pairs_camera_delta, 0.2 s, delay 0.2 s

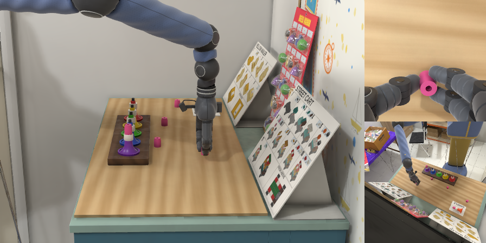R 74 83 1796, -1 93 36, -4 -36 93, 9, tips 0 -17 175, 15 14 177, -15 16 178. Base. Camera 695, 1 -95 -31

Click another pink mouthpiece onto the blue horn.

position x=-78 y=-50 z=+17 rotation rx=+0.0 ry=+0.0 rz=+0.1 grip=-9 thumb thumb_x=+0 thumb_y=+23 thumb_z=-11 index index_x=+0 index_y=-15 index_z=-7 middle middle_x=+0 middle_y=-20 middle_z=-9
